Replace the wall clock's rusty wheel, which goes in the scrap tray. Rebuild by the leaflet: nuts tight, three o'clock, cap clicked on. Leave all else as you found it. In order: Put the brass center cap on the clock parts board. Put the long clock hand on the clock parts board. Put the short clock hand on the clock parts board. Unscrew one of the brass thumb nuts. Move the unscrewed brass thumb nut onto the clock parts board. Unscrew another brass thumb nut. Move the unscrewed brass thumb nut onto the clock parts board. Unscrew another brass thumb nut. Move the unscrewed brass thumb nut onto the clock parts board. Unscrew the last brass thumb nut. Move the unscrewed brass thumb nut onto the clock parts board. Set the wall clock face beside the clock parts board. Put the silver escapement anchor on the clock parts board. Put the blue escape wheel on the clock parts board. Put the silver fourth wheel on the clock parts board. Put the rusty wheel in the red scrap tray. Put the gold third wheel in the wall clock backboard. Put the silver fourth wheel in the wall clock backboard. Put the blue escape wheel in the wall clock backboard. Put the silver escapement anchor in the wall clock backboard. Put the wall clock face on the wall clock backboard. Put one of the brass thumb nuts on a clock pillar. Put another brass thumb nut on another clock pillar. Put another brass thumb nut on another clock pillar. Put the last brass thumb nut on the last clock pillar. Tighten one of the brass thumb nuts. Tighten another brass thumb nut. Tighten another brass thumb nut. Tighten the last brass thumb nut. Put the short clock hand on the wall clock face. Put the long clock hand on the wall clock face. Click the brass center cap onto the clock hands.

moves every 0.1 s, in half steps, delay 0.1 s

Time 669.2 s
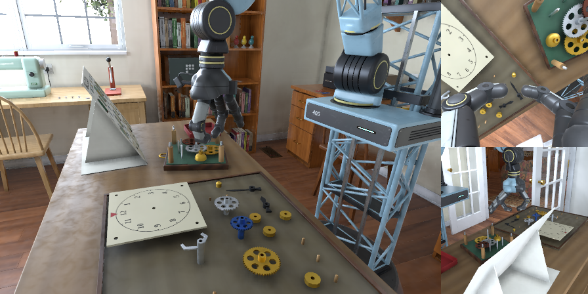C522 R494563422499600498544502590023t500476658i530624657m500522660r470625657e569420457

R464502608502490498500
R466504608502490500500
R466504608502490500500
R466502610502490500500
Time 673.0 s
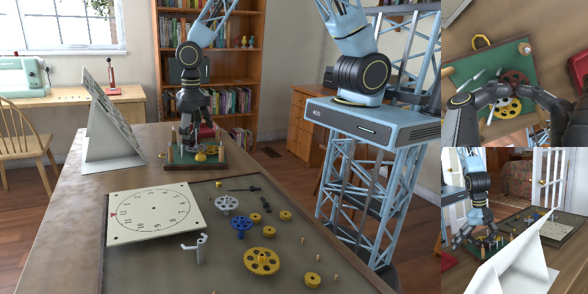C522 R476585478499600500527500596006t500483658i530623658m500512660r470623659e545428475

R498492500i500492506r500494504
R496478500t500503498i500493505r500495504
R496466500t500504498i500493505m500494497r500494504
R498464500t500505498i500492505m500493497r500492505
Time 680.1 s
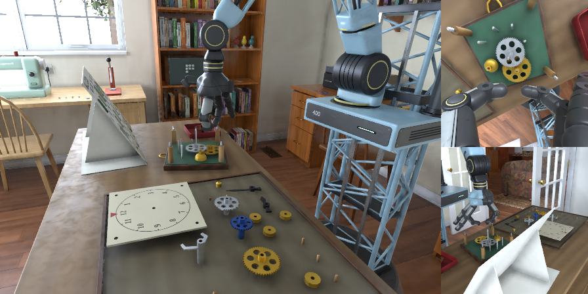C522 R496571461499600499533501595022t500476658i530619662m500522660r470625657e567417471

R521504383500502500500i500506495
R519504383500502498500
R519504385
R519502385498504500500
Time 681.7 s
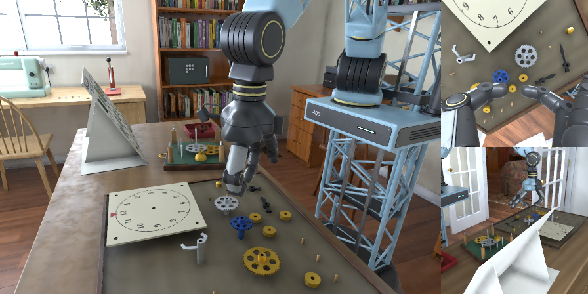C522 R513571371500600500540500592022t500476658i530624657m500522660r470625657e573429432

R519506385e522518457
R518516393500504500500e537524444
R515526407e552526435
R509538440e543520452
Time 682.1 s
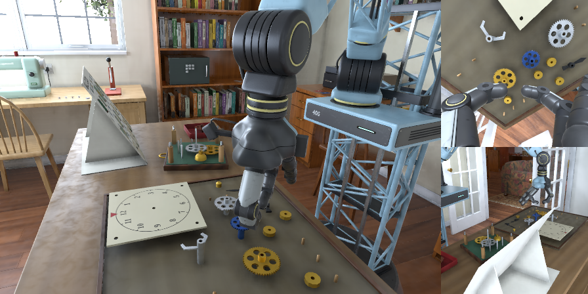C522 R517572349500600501543499590022t500476658i530624657m500522660r470625657e574437420

R501542474
R496530498
hold
hold
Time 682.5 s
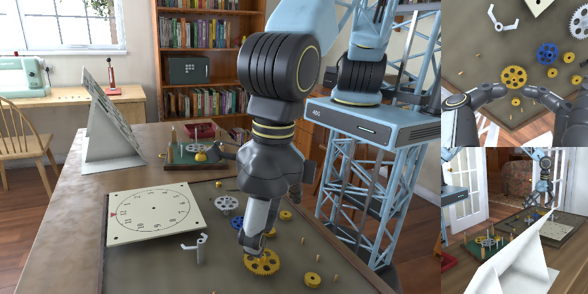C522 R518579344500600501543499590022t500476658i530624657m500522660r470624657e577443411

R498502500
hold
R498510498
R500522498
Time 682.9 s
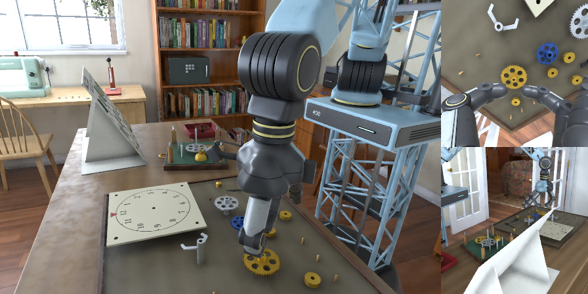C522 R518579344500600500543500590022t500476658i530624657m500522660r470624657e577443411

R500534500
R500538500
R498538500
R498536498e518496497
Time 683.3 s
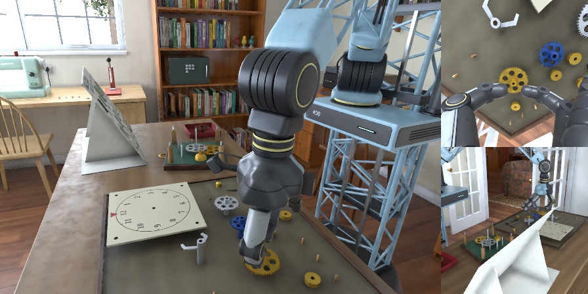C522 R519584344500600500543500590022t500476658i530624657m500522660r470624657e576445409

R498526500e522492499
hold
R496504500
hold
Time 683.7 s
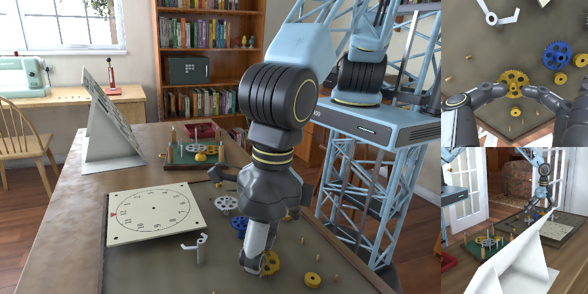C522 R519588344500600500543500591022t500476658i530624657m500522660r470624657e576448407

Rt500504500m500497501
Rt500505500m500496501
Rt500505500m500495500
Rt500504500m500495500
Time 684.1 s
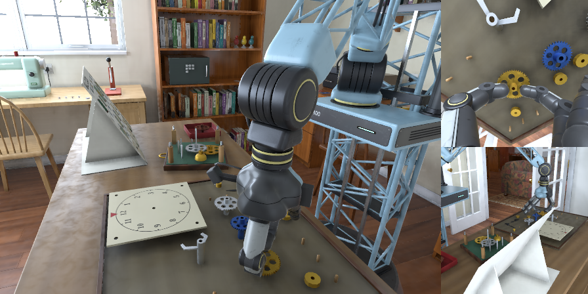C522 R519588344500600500543500590017t500479658i530624657m500519660r470624657e576448407

Rt500503500m500495500
Rt500503500m500495500
Rt500504500m500495500
Rt500501500m500495500
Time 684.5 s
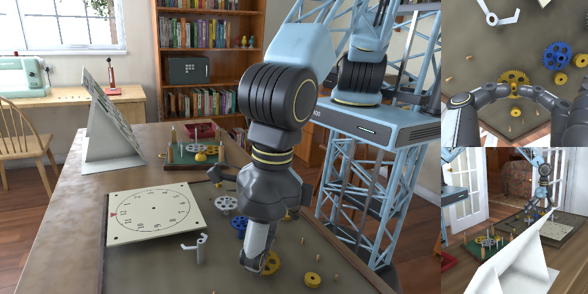C522 R519588344500600500543500590007t500483659i530624657m500513661r470624657e576448407

R498504500t500500499m500498499
Rt500502498i500498501m500496497r500497503
Ri500496504m500496496r500493506
Rt500504498i500494505m500495497
R498498498i500492506r500494505
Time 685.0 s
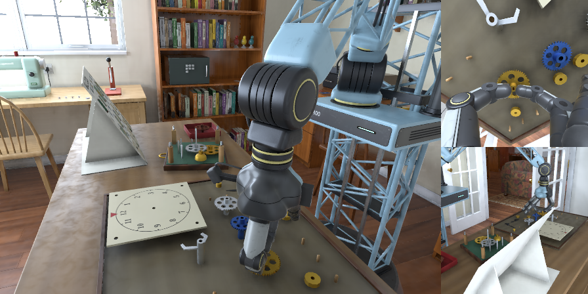C522 R519588344500600500543500590006t500482658i530622659m500512660r470622659e576448407

R498486498i500493506m500496499r500494505
R498476500i500493505m500495498r500494504
R498472500t500504498i500493505m500494498
R498478500t500505498i500496503m500493497r500497502
